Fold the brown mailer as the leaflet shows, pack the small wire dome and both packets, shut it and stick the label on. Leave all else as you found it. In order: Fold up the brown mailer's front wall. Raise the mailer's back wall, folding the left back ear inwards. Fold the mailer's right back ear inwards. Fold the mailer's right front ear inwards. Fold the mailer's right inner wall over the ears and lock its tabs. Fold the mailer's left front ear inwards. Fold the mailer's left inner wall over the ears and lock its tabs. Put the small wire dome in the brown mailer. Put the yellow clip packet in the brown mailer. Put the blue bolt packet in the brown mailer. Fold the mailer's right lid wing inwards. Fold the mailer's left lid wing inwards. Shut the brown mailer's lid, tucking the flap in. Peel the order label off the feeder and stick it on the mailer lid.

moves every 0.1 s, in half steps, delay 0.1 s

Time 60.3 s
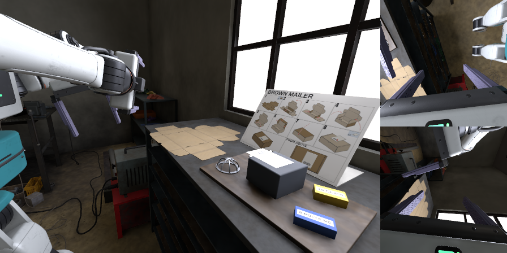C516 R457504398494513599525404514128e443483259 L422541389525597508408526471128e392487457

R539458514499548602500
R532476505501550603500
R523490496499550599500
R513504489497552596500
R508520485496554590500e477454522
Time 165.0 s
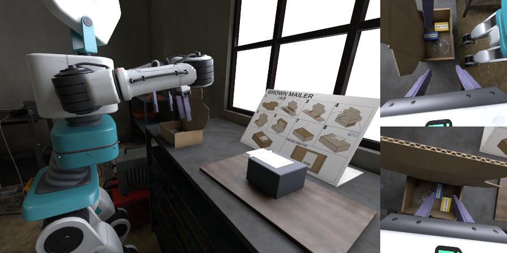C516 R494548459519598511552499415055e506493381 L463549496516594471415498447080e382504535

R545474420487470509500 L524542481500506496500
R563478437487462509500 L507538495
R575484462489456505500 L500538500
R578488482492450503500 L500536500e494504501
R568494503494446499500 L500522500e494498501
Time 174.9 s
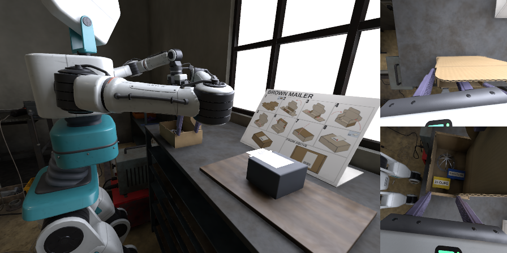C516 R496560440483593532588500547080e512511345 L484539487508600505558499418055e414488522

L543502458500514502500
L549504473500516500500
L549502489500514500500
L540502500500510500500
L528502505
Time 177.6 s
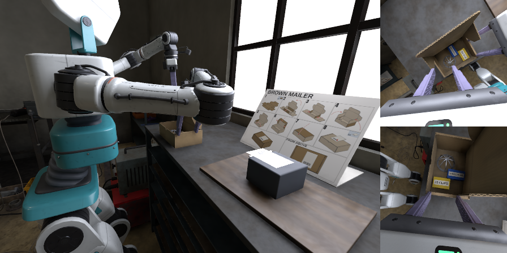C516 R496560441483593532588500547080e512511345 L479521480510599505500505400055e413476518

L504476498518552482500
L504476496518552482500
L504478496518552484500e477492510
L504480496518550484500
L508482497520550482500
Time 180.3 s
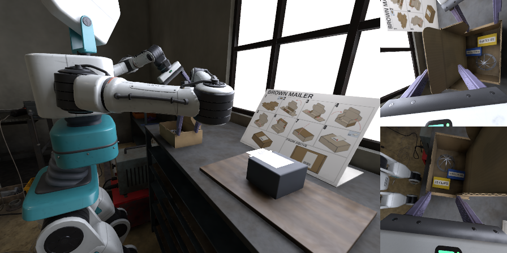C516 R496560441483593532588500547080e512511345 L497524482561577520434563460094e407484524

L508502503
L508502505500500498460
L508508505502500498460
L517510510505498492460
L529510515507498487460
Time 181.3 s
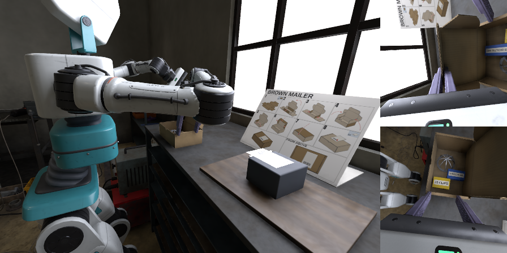C516 R496560441483593532588500547080e512511345 L509528489574559530449580468008e409489525

hold
hold
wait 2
R502502502500500500500 L504502502
hold
R502502502
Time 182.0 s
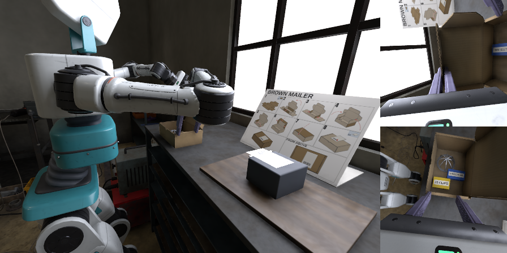C516 R496560441482593532588500547080e512512345 L512529490577556532452583470007e410491525

hold
hold
R502504500 L502504502
R500512498496500500500 L502506502
R500522496494500497500 L502510502
hold
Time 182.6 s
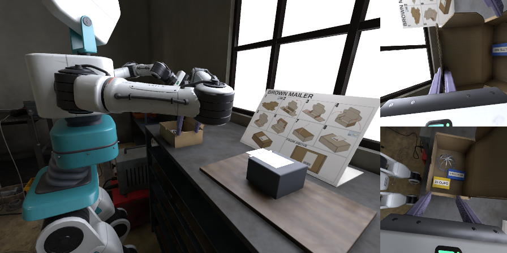C516 R496560441483593532588500547080e512511345 L511529490577556532452583470007e410491525

R501524494
hold
hold
L490502497498500504540
L479492492495500508540
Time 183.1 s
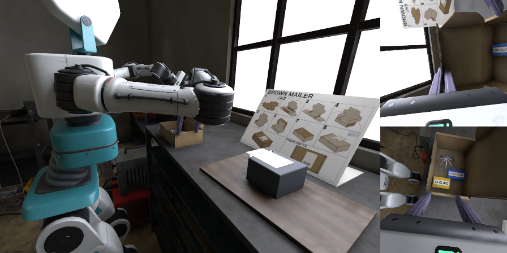C516 R496560441483593532588500547080e512512345 L511529489577555532453583470007e410491525

L475486489493500509540
L473480491493500509540
L461462488490502517540
L449442484485502527540
L453426487478502536535
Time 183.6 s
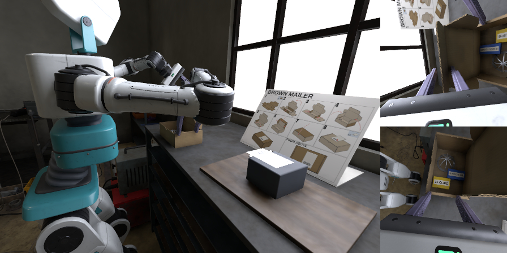C516 R496560441483593532588500547080e512512345 L502521486570567527443574465047e407487525

L469424493474504539500
L504444504474506539500
L538468520476504540500
L544500521480504538500
L523534509484502536500
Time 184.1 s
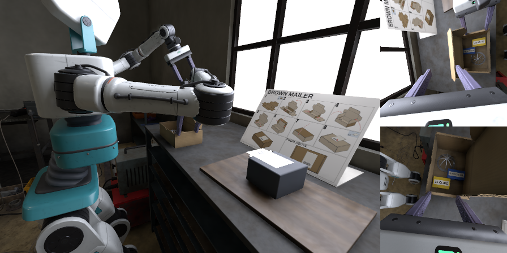C516 R496560441483593532588500547080e512512345 L501506487541591506420539454080e412477519

L498556498488500533500e537510476
L477558489493500529500
L471560485499500526500
L473564487502498522500
L481566490504498519500
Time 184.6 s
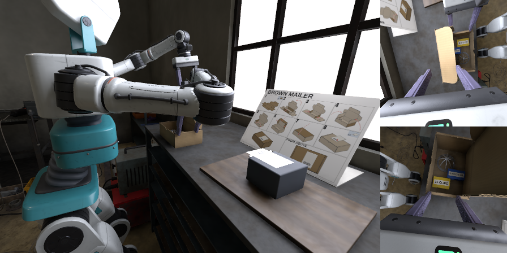C516 R496560441483593532588500547080e512512345 L497519485513599498412511453080e423479512

L489568495509500513500
L494556497509500507500
hold
L502510502
hold
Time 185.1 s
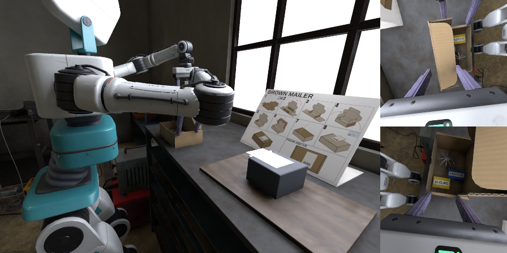C516 R496560441483593532588500547080e512512345 L494531483505600503412505453080e426484512

hold
L498506500500498500475
L494508497
L492508495
L492506495e491496507
L490506495e489494507
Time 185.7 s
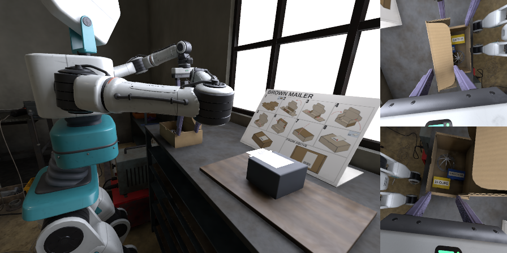C516 R496560441483593532588500547080e512512345 L492531482504600502412505453056e425484512

L490506497
L492506497
L490506495
L485510492
L479514490502500498500
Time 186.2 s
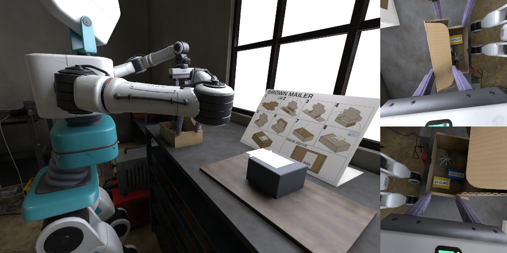C516 R496560441483593532588500547080e512512345 L489532480505600503412505453056e422484515

L470520485503500494500
L464528480503500494500
L464536480505500492500
L466542482505500490500
L471546485505500489497
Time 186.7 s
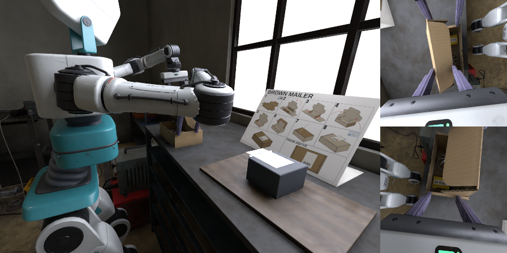C516 R496560441483593532588500547080e512512345 L481537476510599506413512453056e417486519

L475548487505500489500
L479550490505500490500
L485552492505500492500e491512509
L489550495
L490544495498500504500
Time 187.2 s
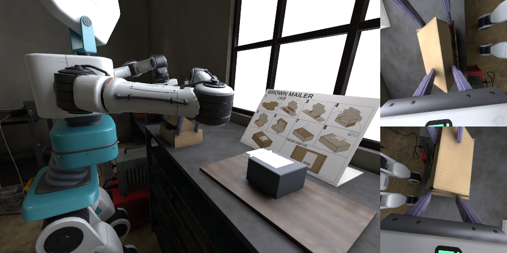C516 R496560441483593532588500547080e512512345 L474549472521597512414524454054e413489523

L489538495490500517500
L489530495485498529500
L492524495482498534500
L494522495482500534500
L496522498485500529500
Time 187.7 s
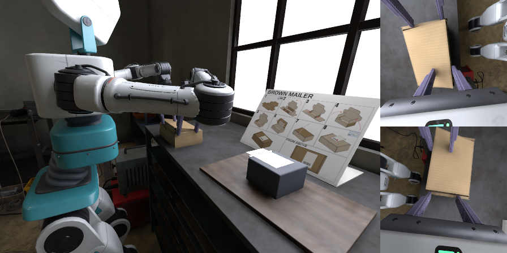C516 R496560441483593532588500547080e512512345 L471557471505600503412506453054e415494523

L498522498490500521500
L500516500495500511500
hold
L500508500
hold
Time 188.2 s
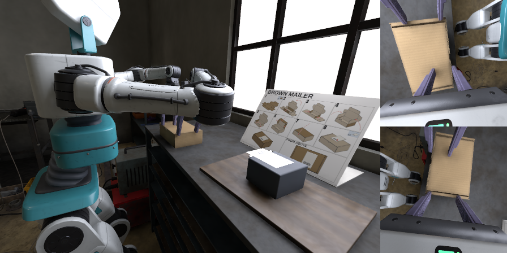C516 R496560441483593532588500547080e512512345 L470560470490599495413489453053e419498521

R501516494494500497470 L500502502498500500500
R503480490492500497500 L496474516499500492500
R508440481490500497500 L494442534498500482500
R522418462487502493500 L492436551490500477500e421482542
R537430438481506490500 L491454565480500478500e404502546
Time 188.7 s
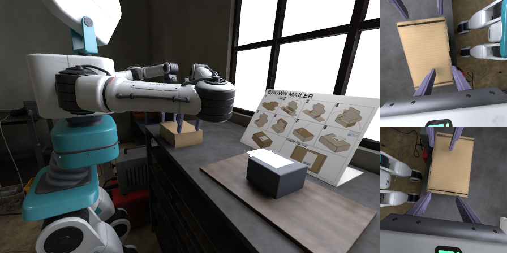C516 R497555439484594529588501547080e512508346 L470554474497600494412495453053e413496524

R556452428479522488500 L494478576474498481500e399526543
R566472429479538486500 L495492580470498483500e402532533
R568486435481548486500 L495496582468500482500
R565494443485552486500 L496496576470500485500
R562498447487554487500 L499500548483500490500
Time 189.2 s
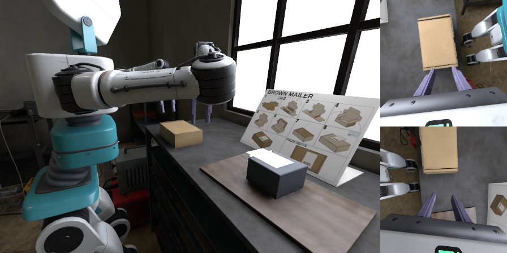C516 R511543421500599514597496523050e511498340 L468547494516594470412500453053e387501534

R562500447487554487500e494480483 L500502516
R562500445487552487500e495482489 L500500500500500500500
R562498447487552487500e495480491
R560498446487554487500e494474495
R560498446487554487500e492468495
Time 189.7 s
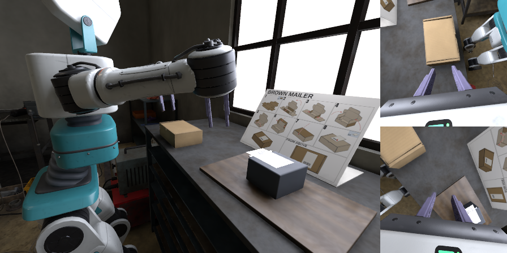C516 R528542406516599498595484475050e509494335 L467547500520591463412500453053e381503535

R560498444487552487500e494470501
R558498446487552487500e495472508
R556498446487552487500e497476512
R556498446487552487500e496474516
R556496446487552487500e498476522
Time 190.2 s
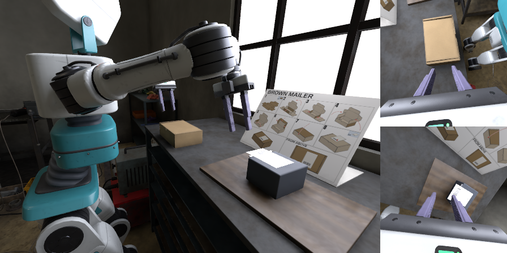C516 R544542391521595477569469435050e508486336 L467547500520591463412500453053e381503535

R552496449487550487500e499480526
R532498467493530491500e500488516
hold
R502500500500500500500
hold
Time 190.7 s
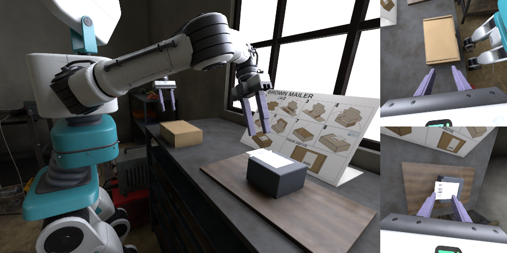C516 R555541381518591463541458419050e507482340 L467547500520591463412500453053e381503535

hold
hold
hold
R498500500 L500500498
L498500498
R498498498
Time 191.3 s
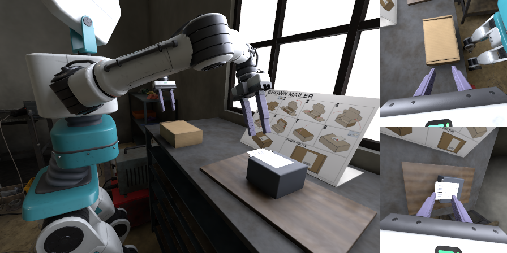C516 R555541381518591462541458419050e507482340 L467547500520591463412500453053e381503535

hold
R500500500
hold
R502520500
R504554498498500498500
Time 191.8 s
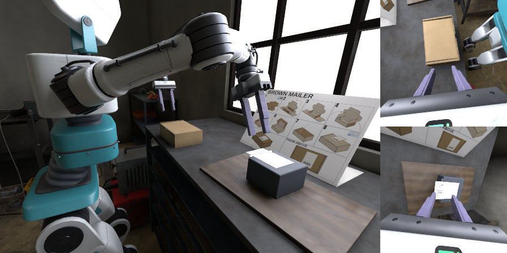C516 R555542381518591463541458419050e507483340 L467547500520591463412500453053e381503535

R504574496
R502568498
R503544492
R508522485
R508504483e496496485
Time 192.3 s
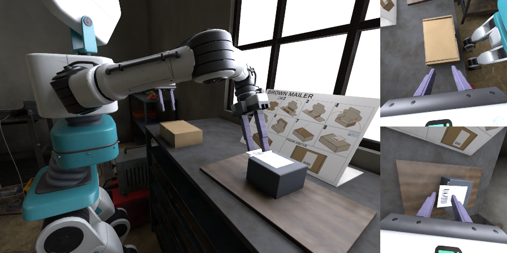C516 R556556380519590462541457419050e509489339 L467547500520591463412500453053e381503535

R505488489
R502478496
R502476498
R500482498
hold
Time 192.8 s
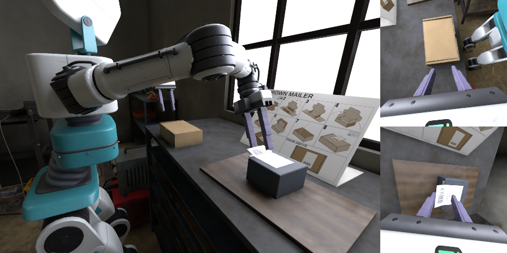C516 R557552378519590462541457419050e508487337 L467547500520591463412500453053e381503535

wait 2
R500500500500500500460
R500500500500500500460
R500500500500500500460
hold
R500500500500500500460
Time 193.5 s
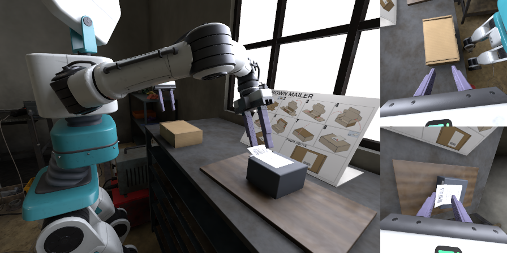C516 R557552378519590462541457419040e508487337 L467547500520591463412500453053e381503535

hold
hold
hold
hold
hold
R505490490
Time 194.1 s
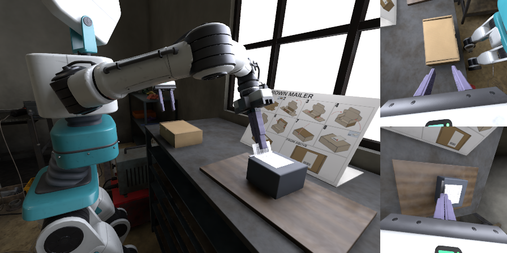C516 R557552378519590462541457419000e508487337 L467547500520591463412500453053e381503535

R510480481
R513474473
R513472473
R515468473
R515464471
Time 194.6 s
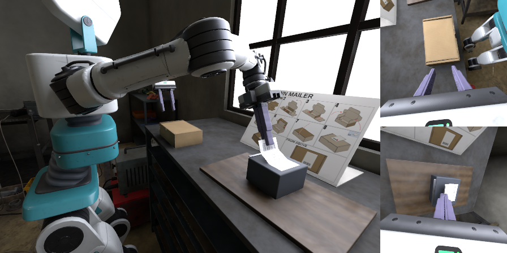C516 R560546372519591462541458419000e507485334 L467547500520591463412500453053e381503535

R516458468
R516452466
R516448468e487476489
R513444471e489476495
R505436489500496500500e490472501
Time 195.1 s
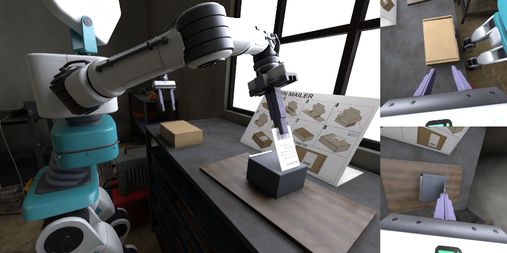C516 R564532363519591462541458419000e504480331 L467547500520591463412500453053e381503535

R491434511498490498500e487462507
R467460547498476498500e487466505
R447492579498464498500e492482503
R440508592498460498500e497490508
R438510592500460498500e500490514
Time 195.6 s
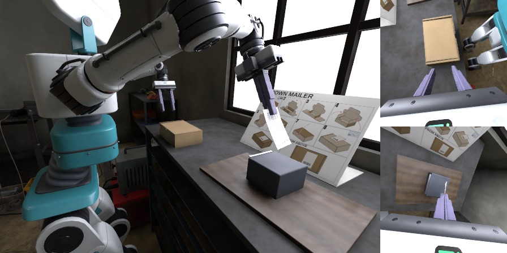C516 R556523374528590466556456430000e502474331 L467547500520591463412500453053e381503535

R436510591500460500500e500488520
R435510593500458500500
R437508594500458498500
R435510593500460498500
R435510593500460500500e501486544
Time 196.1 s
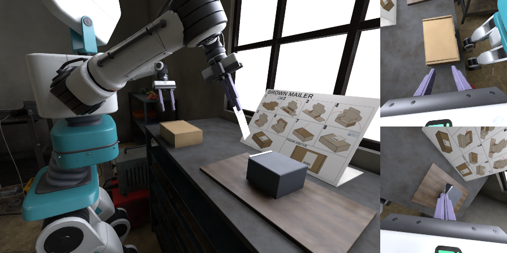C516 R539525399541589479577454456000e502471338 L467547500520591463412500453053e381503535

R435508593500460500500e499484548
R435508595500458498500e498486552
R435510593500458498500e498490556
R435508593500460500500e496492558
R435508593500460500500e493494560
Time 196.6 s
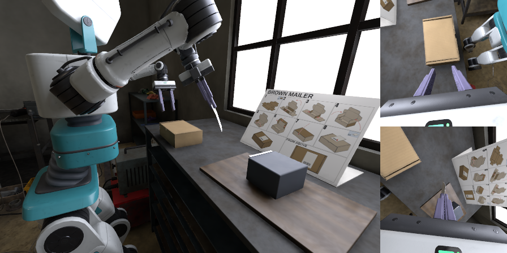C516 R521528425548588496587452489000e502468352 L467547500520591463412500453053e381503535

R433508595500458498500e493496562
R433508595500458498500e491498563
R433508593500458498500e489504563
R433510593500460498500e491514565
R433510595500460498500e487514565
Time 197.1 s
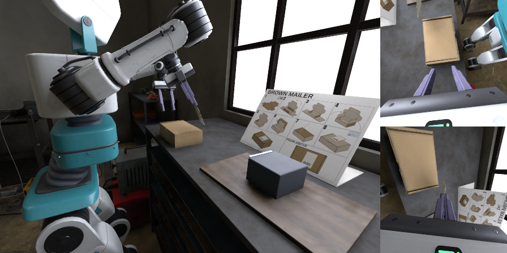C516 R503530450548587513584451523000e499467370 L467547500520591463412500453053e381503535

R436508588500462498500
R460504554502476500500
R486500519502490500500
hold
hold
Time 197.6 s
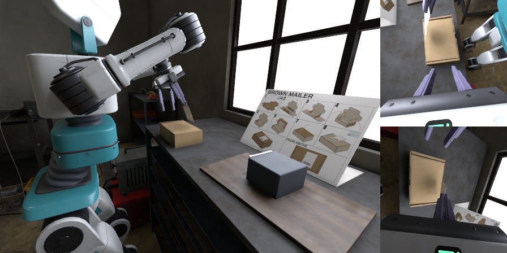C516 R492532465544586524576450541000e496469382 L467547500520591463412500453053e381503535

hold
hold
R502500498
hold
hold
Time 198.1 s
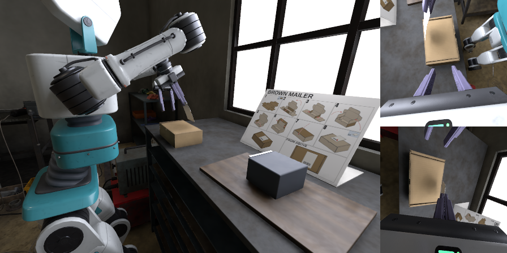C516 R492531465544586524576450541000e496469382 L467547500520591463412500453053e381503535

hold
R500522500 L515502488496500498460
R500544502 L529504473494500495460
R498546500 L536506468492500497460
R492534497 L536506470492500497500
R481528490 L538504470492500495500
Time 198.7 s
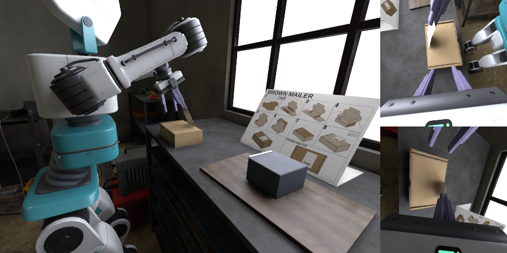C516 R492538465544586524576450541000e497472383 L472548495521589459412500453053e385504534

R471528485500500502500 L536506470492500495500
R468530484 L536506470492500495500e525502495
R470534485 L536504470492500495460
R475536487 L536504470492500495472
R481538490e497506512 L534504469492500495500
